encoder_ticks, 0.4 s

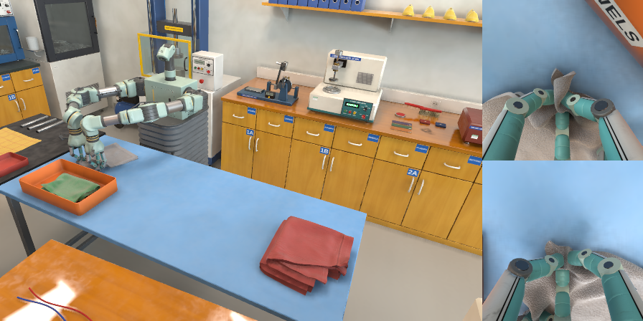R joints 90 30 -92 77 -124 106 26, 588 -187 20, 1 0 -100, -98 20 -1, 6, tips 0 -5 145, 11 9 146, -13 7 145. L joints 95 -7 -108 47 -102 96 5, 596 -57 20, 0 0 -100, 95 -30 0, 8, tips 0 5 146, 11 -9 147, -15 -9 142. Torso joints 248. Base. Camera 1616 1232 940, -79 -36 -50, -45 89 5
3070,2385,998,2927,642,3250,2343,6,0,-5,145,11,9,146,-13,7,145,3133,1965,819,2578,883,3142,2104,8,0,5,146,11,-9,147,-15,-9,142,248,0,0,2048

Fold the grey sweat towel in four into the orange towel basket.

3069,2385,997,2925,642,3250,2342,36,0,23,123,-26,-15,110,23,-13,113,3128,1957,818,2566,884,3142,2100,34,0,-26,121,-28,16,109,13,8,121,248,0,0,2048
